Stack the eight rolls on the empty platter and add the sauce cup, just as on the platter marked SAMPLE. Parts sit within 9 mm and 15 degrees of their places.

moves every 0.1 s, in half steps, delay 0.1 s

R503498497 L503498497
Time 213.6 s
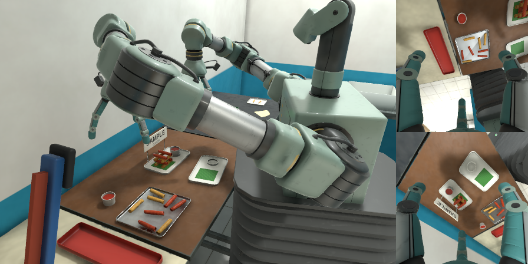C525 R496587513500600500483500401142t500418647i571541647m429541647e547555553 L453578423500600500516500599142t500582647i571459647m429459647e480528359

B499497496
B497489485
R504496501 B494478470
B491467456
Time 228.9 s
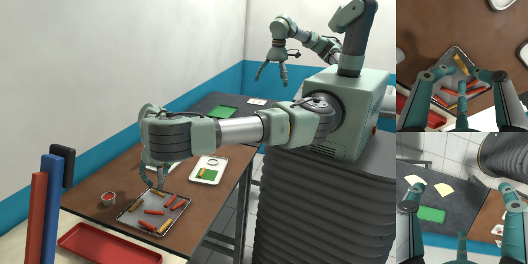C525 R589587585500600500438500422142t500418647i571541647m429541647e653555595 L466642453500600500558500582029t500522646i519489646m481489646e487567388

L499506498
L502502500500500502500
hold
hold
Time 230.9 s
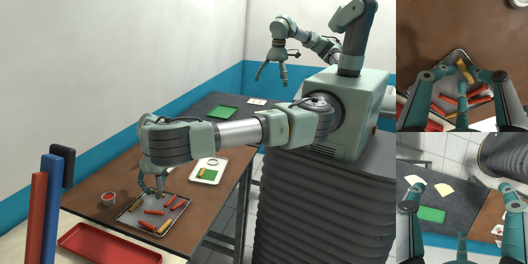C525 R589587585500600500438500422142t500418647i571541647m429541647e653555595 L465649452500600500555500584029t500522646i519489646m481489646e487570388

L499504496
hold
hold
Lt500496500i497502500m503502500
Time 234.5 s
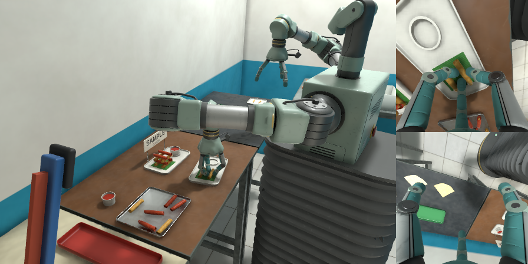C525 R589587585500600500438500422142t500418647i571541647m429541647e652556595 L512650485500600500596500471014t500517646i512492645m488493645e481567426

hold
hold
hold
L501498496
L499498496
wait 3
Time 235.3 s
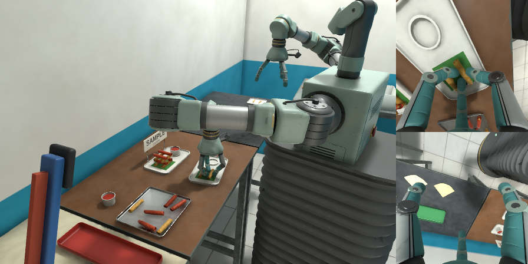C525 R589587585500600500438500422142t500418647i571541647m429541647e652556595 L511650484500600500596500472014t500517646i512492645m488493645e481567425

hold
Lt500499500i501500501m499500501
Lt500503500i504498501m495498501
Lt500505501i506497502m493497502
Lt500505501i506497502
Li504498501m496498501
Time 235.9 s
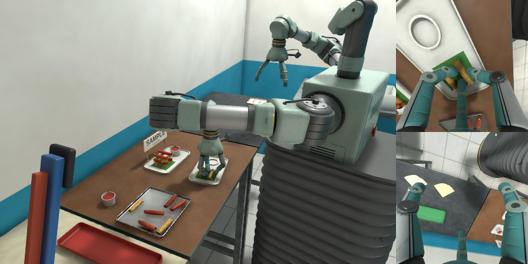C525 R589587585500600500438500422142t500418647i571541647m429541647e652556595 L511650484500600500596500472021t500519646i515491646m485491646e481567425

L502496499t500501500
L502490499
L500480498
L499466496
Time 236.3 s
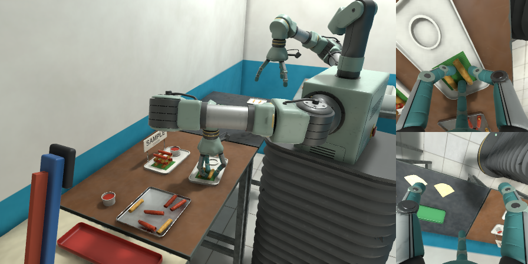C525 R589587585500600500438500422142t500418647i571541647m429541647e652556595 L512649484500600500596500472028t500522647i519489647m481489647e481567426

L493456488502502500500
L475458469502504500500
L452468443500508500500
L428482415500510500500
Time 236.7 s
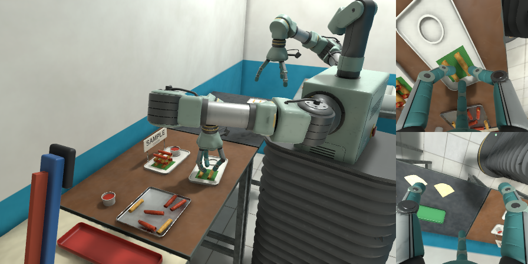C525 R589587585500600500438500422142t500418647i571541647m429541647e652556595 L510643482500600500595500470028t500522646i519489647m481489647e481562421

L411492394500514500500
L401498383500514500500
L399498383498516501500
L407500393498514501500
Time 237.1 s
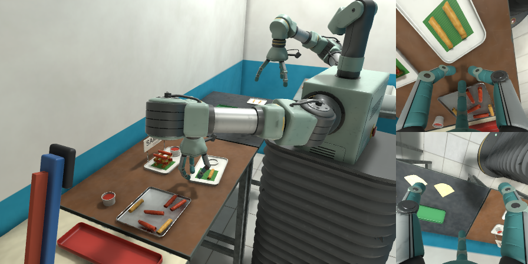C525 R589587585500600500438500422142t500418647i571541647m429541647e652556595 L494641464500600501593500463028t500522646i519489647m481489647e485560397

L422502407498512501500
L448506436500508502500
L470508464e509500480
L489508487
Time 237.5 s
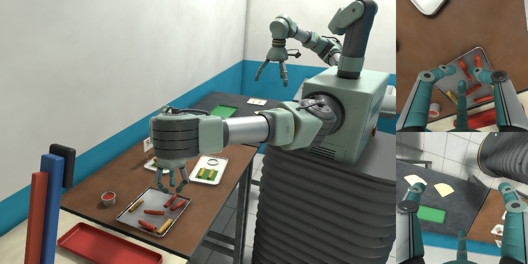C525 R589587585500600500438500422142t500418647i571541647m429541647e652556595 L478641447500600500590500456028t500522646i519489647m481489647e491562380

L497506497500502500500
hold
hold
hold
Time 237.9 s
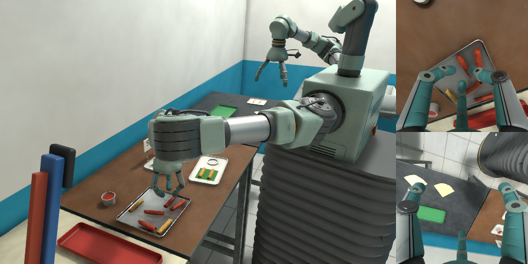C525 R589587585500600500438500422142t500418647i571541647m429541647e652555595 L477643445500600500589500455028t500522646i519489647m481489647e491562379

hold
hold
hold
L504496501
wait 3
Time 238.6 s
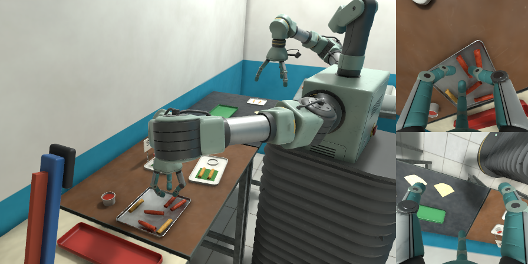C525 R589587585500600500438500422142t500418647i571541647m429541647e652555595 L477643445500600500589500454028t500522646i519489647m481489647e491562379

L502510499t500502500i502499500m498499500
L502522499500498500500
L502530499m499499500
L502528500
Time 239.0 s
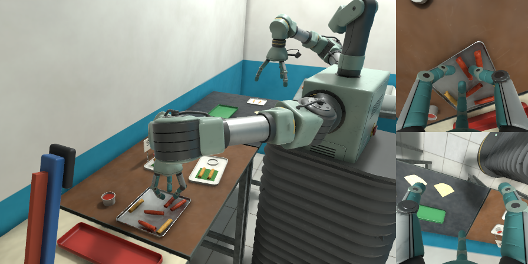C525 R589587585500600500438500422142t500418647i571541647m429541647e652555595 L477646445500600500589500455032t500524646i520488647m479488647e491563380

L502522500
L502514500
L502506499
hold
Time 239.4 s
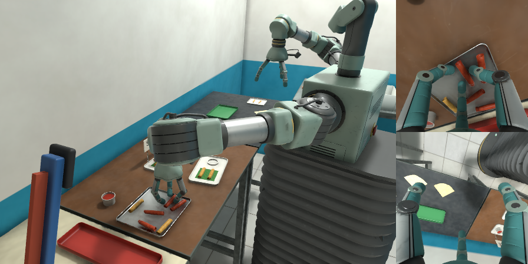C525 R589587585500600500438500422142t500418647i571541647m429541647e652555595 L477650446500600500589500455032t500524646i521488647m479488647e490565381

hold
hold
Lt500496500i496503500m503502500
Lt500489500i490506500m510506500
Lt500497499i496503498m504503498
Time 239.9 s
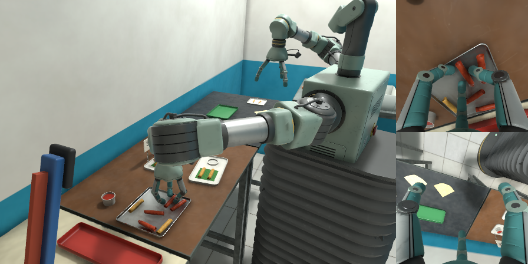C525 R589587585500600500438500422142t500418647i571541647m429541647e652555595 L477650445500600500589500455029t500522647i519489647m481489647e490565381

Lt500496498i494503497m506504497
Lt500496498i495503497m505504497
Li495503499m505503499
hold
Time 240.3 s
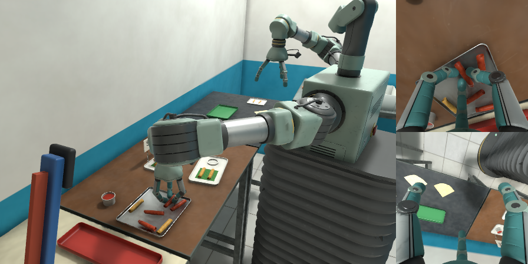C525 R589587585500600500438500422142t500418647i571541647m429541647e652555595 L477650445500600500589500455015t500517646i512492644m488492645e490565381

hold
hold
hold
L502488500
